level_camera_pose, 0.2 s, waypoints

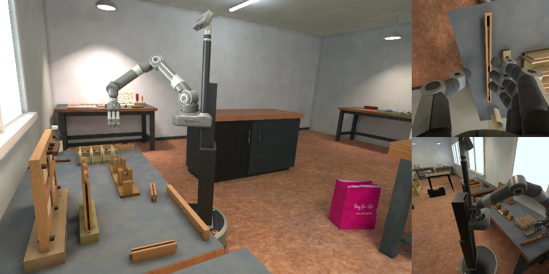R -711 353 1889, 1 100 -3, 26 -3 -97, 38, tips 0 -32 175, 30 30 178, 0 30 178, -30 30 178. Base. Camera 567, 1 22 97, 100 -5 0
R322588722501600497526497403038t500500500i500500500m500500500r500500500 B500500500

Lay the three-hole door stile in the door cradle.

R313601714501600497532497405039t500499500i500501500m500501500r500501500
